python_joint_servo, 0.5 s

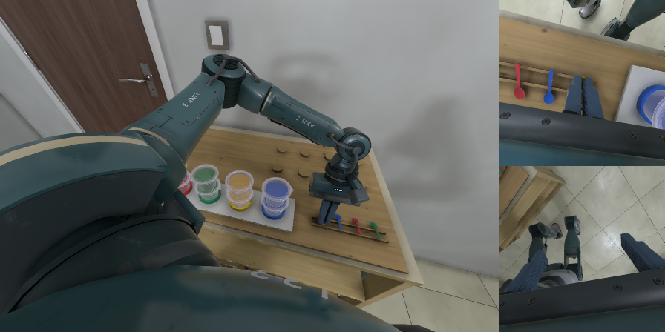R joints 155 64 -113 121 -47 107 -122, 282 -265 337, 0 0 -100, 0 -100 0, 110. L joints 99 31 -113 99 -66 70 88, 402 93 44, -27 -15 -95, -49 87 0, 4. Torso joints 353. Base. Head 45 43. Camera 88 59 466, 52 52 -68, 71 -71 0
right.servo_j([2.713, 1.113, -1.971, 2.119, -0.823, 1.868, -2.121])
right.gripper.move(0.110)
left.servo_j([1.721, 0.544, -1.977, 1.729, -1.156, 1.220, 1.543])
left.gripper.move(0.004)
torso.move(0.353)
base.move(0.000, 0.000, 0.000)
head.move(0.786, 0.752)

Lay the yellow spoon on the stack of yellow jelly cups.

right.servo_j([2.714, 1.111, -1.971, 2.119, -0.822, 1.868, -2.120])
left.servo_j([1.882, 0.634, -1.852, 1.839, -1.109, 1.457, 1.190])
left.gripper.move(0.005)
